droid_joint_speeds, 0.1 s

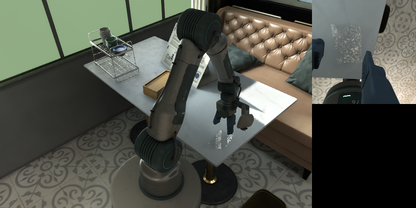R joints -6 25 126 -15 30 -154, 453 15 840, 0 -13 -99, -10 -99 13, 75. Torso joints 120. Base. Camera -321 -502 1717, 46 64 -62, 78 -63 -7

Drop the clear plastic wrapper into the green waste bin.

[-0.03, 0.06, 0.03, -0.18, -0.07, -0.12, 0.17, 0.000, 0.000, 0.000, 0.00]
